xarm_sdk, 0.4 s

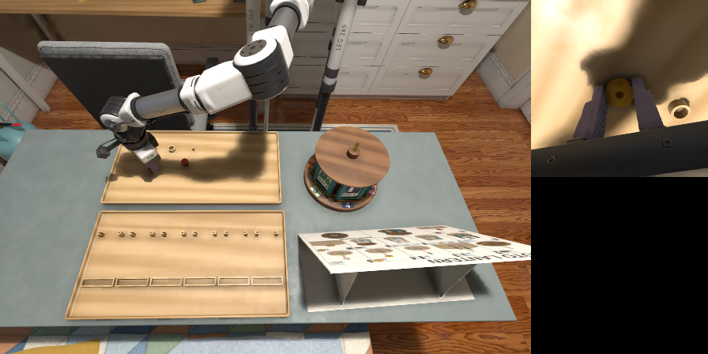R 673 -321 820, 0 0 -100, -49 -87 0, 28. Base. Camera 1018 111 1509, -50 -11 -86, -25 97 2
arm.set_servo_cartesian([672.7, -321.5, 820.3, 180.0, 0.2, -29.6])
arm.set_gripper_position(217)
base.move(0.0, 0.0, 0.0)

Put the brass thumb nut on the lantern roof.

arm.set_servo_cartesian([671.5, -316.0, 849.6, 180.0, 0.1, -28.1])
arm.set_gripper_position(0)
